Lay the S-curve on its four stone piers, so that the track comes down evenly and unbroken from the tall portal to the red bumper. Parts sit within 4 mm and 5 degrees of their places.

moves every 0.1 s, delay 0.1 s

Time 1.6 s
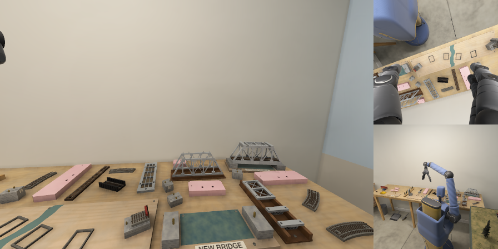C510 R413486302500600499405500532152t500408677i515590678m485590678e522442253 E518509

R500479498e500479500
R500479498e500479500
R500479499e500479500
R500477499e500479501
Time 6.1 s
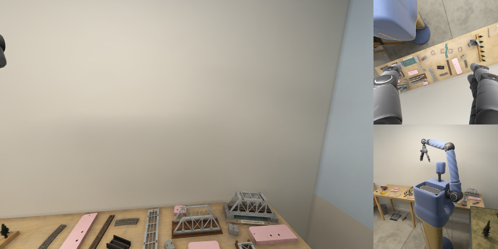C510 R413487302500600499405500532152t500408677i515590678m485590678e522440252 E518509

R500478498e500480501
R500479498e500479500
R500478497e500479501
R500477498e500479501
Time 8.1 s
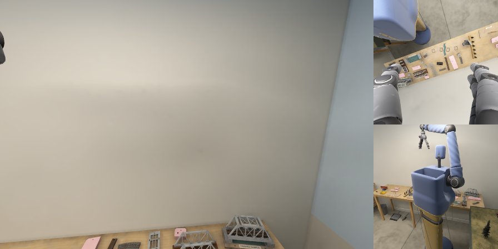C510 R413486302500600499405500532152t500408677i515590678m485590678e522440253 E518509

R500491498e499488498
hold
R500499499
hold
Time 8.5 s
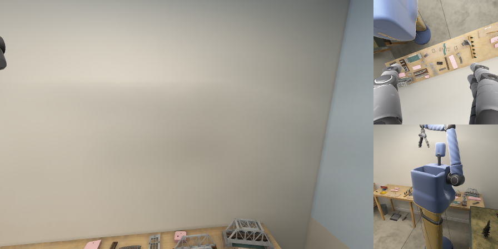C510 R413488302500600499405500532152t500408677i515590678m485590678e522440252 E518509

hold
hold
E502504
E511523
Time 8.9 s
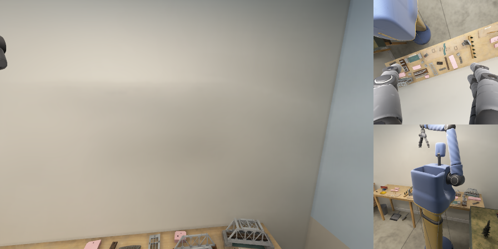C510 R413487302500600499405500532152t500408677i515590678m485590678e522440252 E518509

E526554
E542588
E554612
E557620
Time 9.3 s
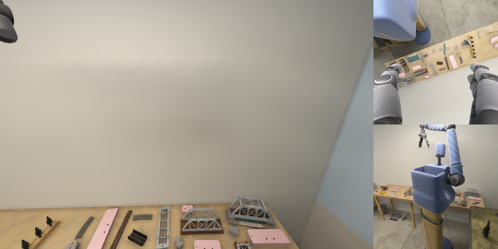C520 R420483309500600499408500540152t500408677i515590678m485590678e524436249 E523520

E552608
E538580
hold
hold
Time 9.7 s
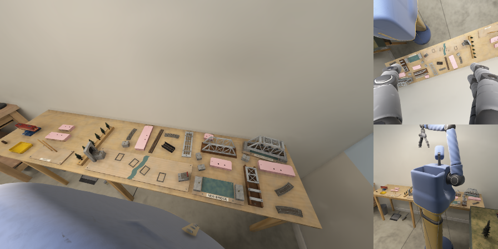C547 R440472326499600499419500559152t500408677i515590678m485590678e528425245 E536546

hold
hold
hold
hold
hold
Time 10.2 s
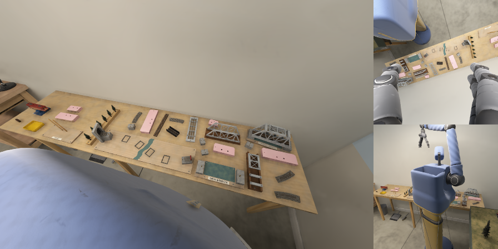C551 R443470329499600499421500562152t500408677i515590678m485590678e529423245 E538550

B499501501
B497506502
B494514505
B491521508
B488528512
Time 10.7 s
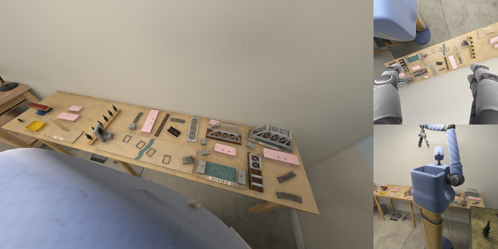C551 R443470329499600499421499562152t500408677i515590678m485590678e527423245 E538550

B484535515
B481542517
B479547519
B477552521
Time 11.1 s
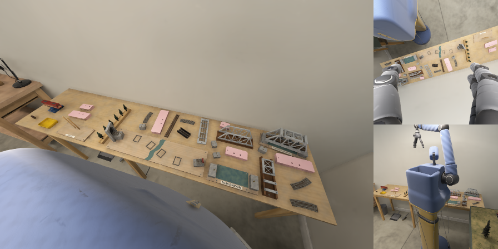C551 R443470329499600499421500562152t500408677i515590678m485590678e527423245 E538550

B475556522
B473559524
B472561525
B471563526
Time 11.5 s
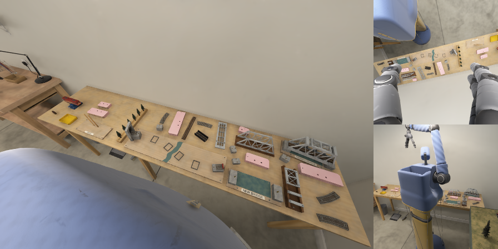C551 R443470329499600499421500562152t500408677i515590678m485590678e528423245 E538550

B471563525
B471562525
B472561525
B474559524
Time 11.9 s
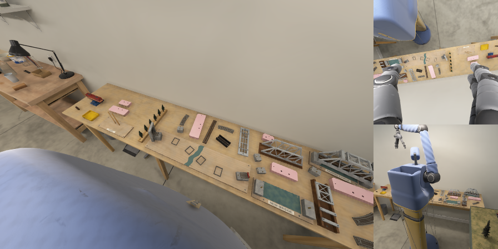C551 R443470329500600499421500562152t500408677i515590678m485590678e529423244 E538550

B475555522
B477550520
B479546519
B482540517
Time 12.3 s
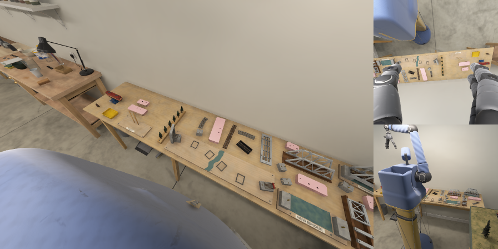C551 R444471329500600499421500562152t500408677i515590678m485590678e530423244 E538550

B485534514
B488527511
B491519508
B495512504
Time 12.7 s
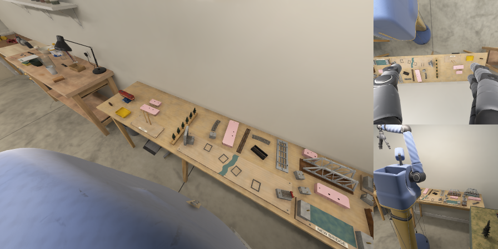C551 R444470329500600499421500562152t500408677i515590678m485590678e531423244 E538550

hold
hold
hold
hold
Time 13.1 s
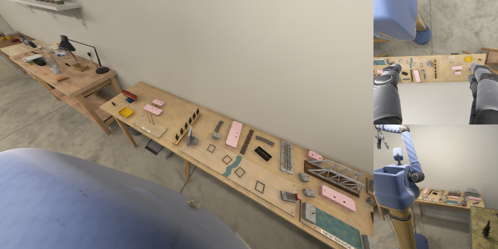C551 R444470329499600499421500562152t500408677i515590678m485590678e530423244 E538550

hold
hold
hold
hold
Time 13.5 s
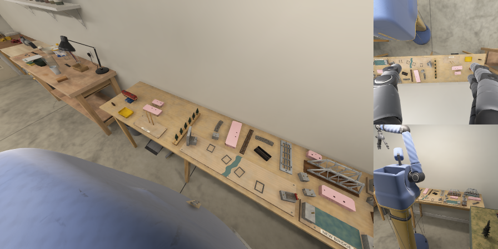C551 R443470329499600499421500562152t500408677i515590678m485590678e529423245 E538550

hold
hold
E491500
E468501
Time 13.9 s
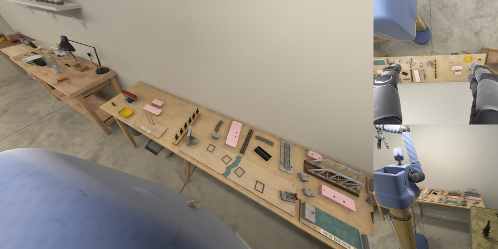C551 R444470329499600499421500562152t500408677i515590678m485590678e529423245 E538550

E435502
E402503
E376504
E361504
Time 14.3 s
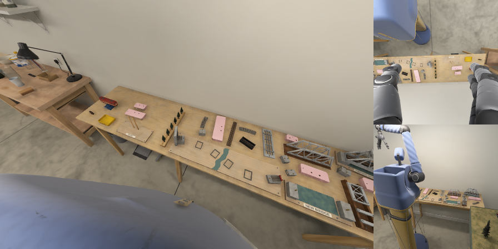C551 R423470314500600499410500543152t500408677i515590678m485590678e525423251 E525551

E360504
E374504
E400503
E436502
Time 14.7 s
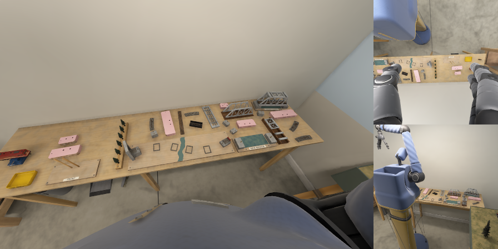C552 R388470258500600499401500486152t500408677i515590678m485590678e508423261 E492552

hold
hold
hold
hold
